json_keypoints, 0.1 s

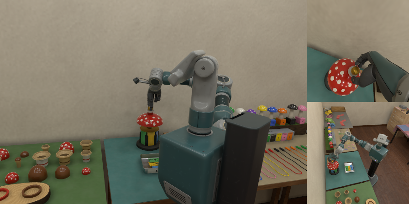R 588 -320 240, 0 0 -100, 75 -67 0, 38, tips 15 20 125, 24 73 125, 6 73 126, -10 41 65, -21 39 59. Base. Camera -314 581 653, 67 -68 -29, -70 -71 5
{"arm": {"points": [589.0, -320.4, 359.9, 566.7, -300.8, 240.1, 610.2, -339.6, 239.8], "thumb": [15.1, 20.0, 124.6], "index": [24.0, 73.2, 125.2], "middle": [6.3, 73.4, 125.5], "ring": [-9.9, 40.8, 65.4], "little": [-21.0, 39.3, 59.2]}, "base": [0.0, 0.0, 0.000]}

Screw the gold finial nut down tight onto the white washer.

{"arm": {"points": [588.9, -319.2, 360.2, 560.5, -312.7, 240.2, 617.2, -327.1, 240.2], "thumb": [15.2, 19.6, 124.8], "index": [24.0, 72.8, 125.2], "middle": [6.3, 73.6, 125.6], "ring": [-9.9, 39.8, 66.0], "little": [-21.4, 39.3, 58.5]}}
